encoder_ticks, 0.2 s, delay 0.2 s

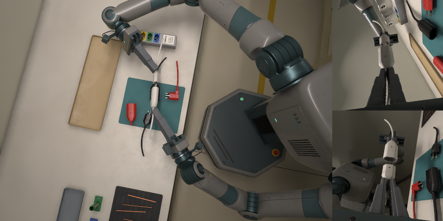R joints 2 70 -4 81 155 -107 158, 396 -464 144, -17 98 -7, 28 -2 -96, 8. L joints 32 -1 -51 105 -108 38 -142, 478 -308 164, 4 -100 4, 29 -3 -96, 8. Torso joints 631. Camera 503 -178 1074, -7 -13 -99, -87 50 0
2075,2849,2002,2968,3814,835,3850,8,2414,2041,1473,3238,814,2485,438,8,631

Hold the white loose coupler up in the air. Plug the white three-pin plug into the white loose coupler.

2104,2834,1984,2987,3811,860,3875,0,2414,2041,1473,3238,815,2485,438,0,631
